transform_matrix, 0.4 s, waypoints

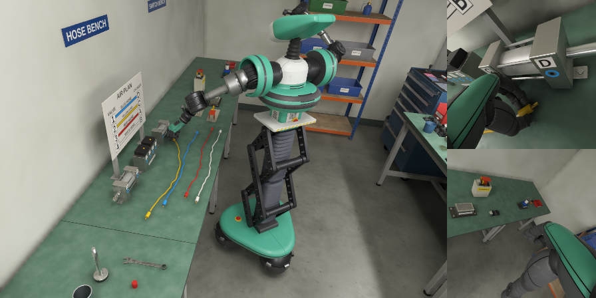R 476 -315 568, 0 0 -100, 100 0 0, 96, tips 15 -12 123, 21 106 124, 4 106 125, -13 107 122, -28 104 102. L 411 476 15, 4 3 -100, -1 -100 -3, 14, tips 15 -31 124, 24 -61 125, 6 -59 126, -10 -41 66, -21 -39 59. Base. Camera -1073 979 992, 72 -42 -56, -47 -88 6
right matrix: 0.001 1.000 0.001 0.476 1.000 -0.001 -0.002 -0.315 -0.002 0.001 -1.000 0.568; gripper: 0.096; thumb: 0.015 -0.012 0.123; index: 0.021 0.106 0.124; middle: 0.004 0.106 0.125; ring: -0.013 0.107 0.122; little: -0.028 0.104 0.102
left matrix: 0.999 -0.007 0.040 0.411 -0.009 -0.999 0.034 0.476 0.040 -0.034 -0.999 0.015; gripper: 0.014; thumb: 0.015 -0.031 0.124; index: 0.024 -0.061 0.125; middle: 0.006 -0.059 0.126; ring: -0.010 -0.041 0.066; little: -0.021 -0.039 0.059
base: 0.000 0.000 0.000

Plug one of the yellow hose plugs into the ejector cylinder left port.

right matrix: 0.001 1.000 0.000 0.477 1.000 -0.001 -0.002 -0.314 -0.002 0.000 -1.000 0.568
left matrix: 0.999 -0.008 0.038 0.410 -0.009 -0.999 0.035 0.477 0.038 -0.035 -0.999 0.014; gripper: 0.012; thumb: 0.015 -0.030 0.124; index: 0.024 -0.057 0.125; middle: 0.006 -0.059 0.125; ring: -0.010 -0.041 0.065
